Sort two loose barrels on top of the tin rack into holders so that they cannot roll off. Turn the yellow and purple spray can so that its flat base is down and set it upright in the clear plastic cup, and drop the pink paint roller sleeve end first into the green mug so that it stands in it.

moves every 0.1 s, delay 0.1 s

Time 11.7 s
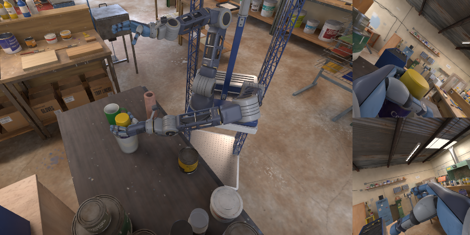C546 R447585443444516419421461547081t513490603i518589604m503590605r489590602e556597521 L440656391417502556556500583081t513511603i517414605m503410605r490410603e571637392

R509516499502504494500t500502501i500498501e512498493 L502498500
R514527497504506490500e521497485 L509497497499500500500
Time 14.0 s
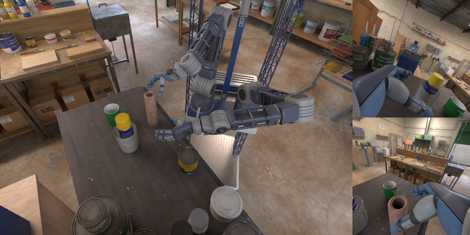C546 R473646432451577459436500577081t513493604i518587605m503587605r489587602e553589500 L488648378421528554557501582081t513511603i517414605m503410605r490410603e620632388

R500498503
hold
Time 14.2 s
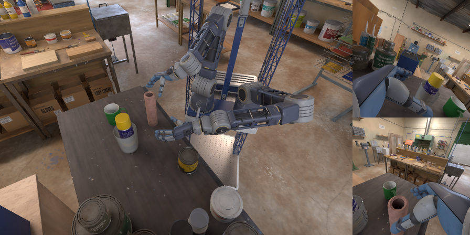C546 R473646432451577458436500577081t513493604i518587605m503587605r489587602e553589501 L488648378421528554557501582081t513511603i517414605m503410605r490410603e620632388

hold
R501499501
hold
R498503499t500511500i500491500m500491500r500491500
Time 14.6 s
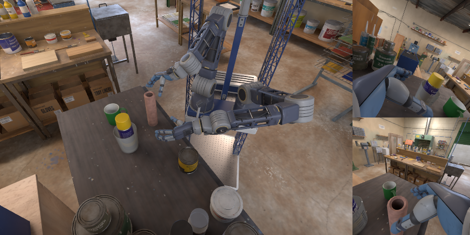C546 R473646433451577458436500577081t513493604i518587605m503587605r489587602e554589501 L488648378421528554557501582081t513511603i517414605m503410605r490410603e620632388

R491513494t500513500i500488500m500488500r500488500
R487521490t500511500i500489500m500488500r500489500
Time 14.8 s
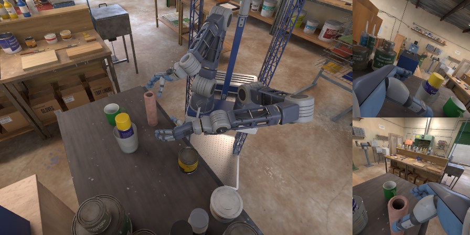C546 R472647432451577458436500577070t513499605i518580606m503582605r490582602e553589500 L488648378421528554557501582081t513511603i517414605m503410605r490410603e620632388

R486522489t500511500i500489500m500488500r500488500
R488518491t500513500i500488500m500488500r500488500
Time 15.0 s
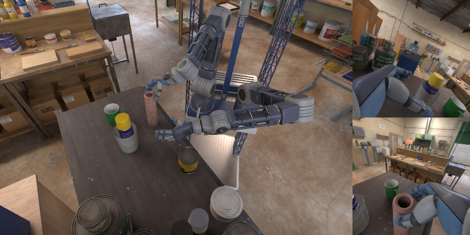C546 R469652429451577459436500576056t513505605i518574606m503574605r490575602e551588496 L488648378421528554557501582081t513511603i517414605m503410605r490410603e620632388

R492513494t500512500i500489500m500488500r500488500
R496508497t499512499i500497500m500498500r500498500
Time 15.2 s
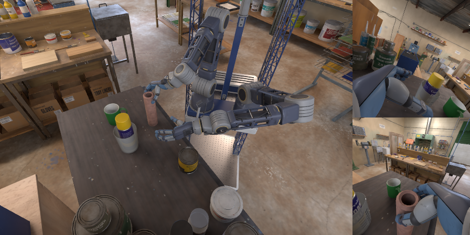C546 R467655427451577459436500576048t514508605i518569606m503569606r490566602e548587491 L488648378421528554557501582081t513511603i517414605m503410605r490410603e620632388

R498506499500500500500t499528494i499490498m500496498
Rt500542486i499482496m500492497r500503500
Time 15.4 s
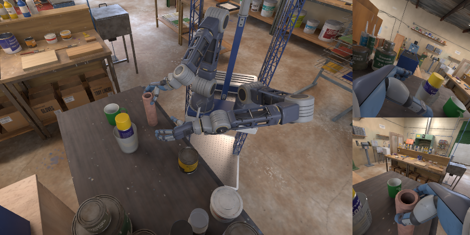C546 R466656427451576458436500577046t516509605i518568606m504569606r490565602e547587489 L488648378421528554557501582081t513511603i517414605m503410605r490410603e620632388

R500503501i499479495m500488497r500494499
Rt499537486i499474494m500484497r500492499
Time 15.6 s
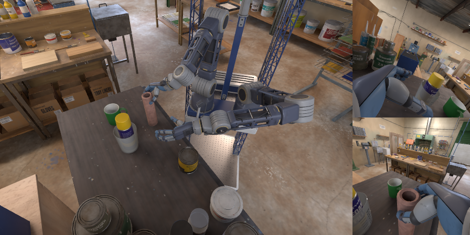C546 R466656426450576458436500576041t516516604i518569605m504570605r490567602e546587489 L488648378421528554557501582081t513511603i517414605m503410605r490410603e620632388

R500502501t499534488m500483497r501492499
R500501501t499533487m500485497r501492499
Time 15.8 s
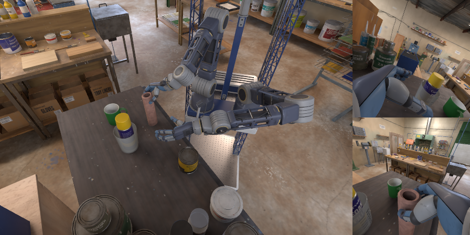C546 R466656426450576458436500576036t516518604i518566605m504567605r489564602e546587489 L488648378421528554557501582081t513511603i517414605m503410605r490410603e620633388

Rt499533487i499479495m500488497r500493499
Rt499532488m500490498r500493499
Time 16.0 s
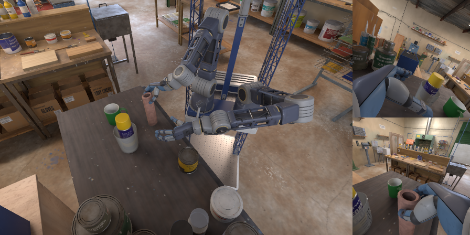C546 R466656426450576458436500576031t515519603i518563605m503563604r490561602e546587489 L488648378421528554557501582081t513511603i517414605m503410605r490410603e620633388

Rt498528490i500484496m500492498r500496499
Rt498525491i500485496m500493498r500498499
R499498502t497520494i500488498m500494499
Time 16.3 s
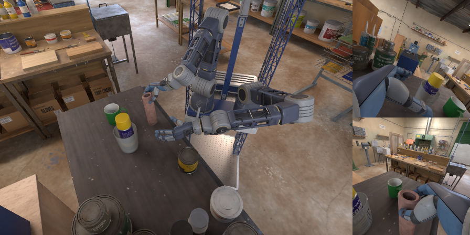C546 R466656426450576458436500577030t515520603i517562605m503563604r490560602e546587489 L488648378421528554557501582081t513511603i517414605m503410605r490410603e620632388

R496489502t497518495i500490498m500495499
R490478502500501500500t497516495r500496499
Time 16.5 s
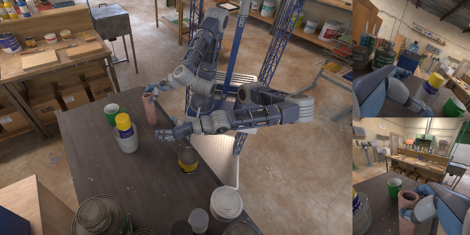C546 R466656426451576458436500576030t514520603i517562605m503563605r490561602e546587489 L488648378421528554557501582081t513511603i517414605m503410605r490410603e620632388

R480468503500502501500t499516496i500491499m501495499
R472463504500503501500t499516496i500492499
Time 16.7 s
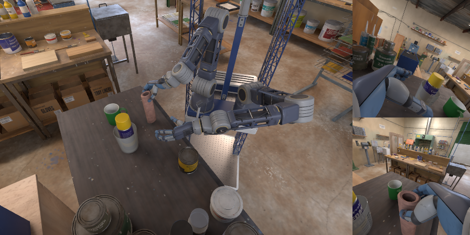C546 R463652427450576459436500577031t512519604i517562605m503563605r489562602e547587490 L488648378421528554557501582081t513511603i517414605m503410605r490410603e620632388

R466463505499503501500t500517496
R463465505499503502500t501523494i500487497m500490498
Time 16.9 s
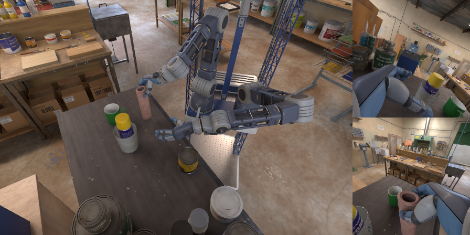C546 R457644427449576460438500578032t511518604i517562605m504564605r489562602e546587489 L488648378421528554557501582081t513511603i517414605m503410605r490410603e620632388

R462467505499503502500
R461469505499503502500t501524493i500486497
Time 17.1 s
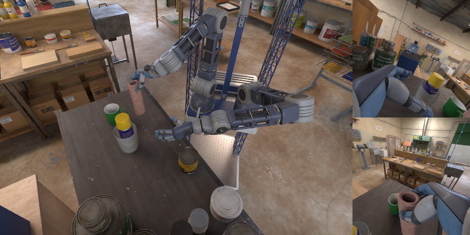C546 R449637428448575460439500580032t511518604i518562605m504563605r489562602e544587487 L488648378421528554557501582081t513511603i517414605m503410605r490410603e620632388

R459471505499504502500t502523493i500488497
R457474505500504502500t502522494i500489498m500492498
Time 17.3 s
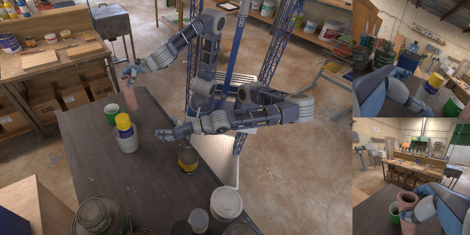C546 R441630429446575461441499581032t511518604i518561605m504562605r489561602e541587483 L488648378421528554557501582081t513511603i517414605m503410605r490410603e620632388

R456478505500503502500t502520495i500491498m500493498
R459487506499503502500t501519495r501497500
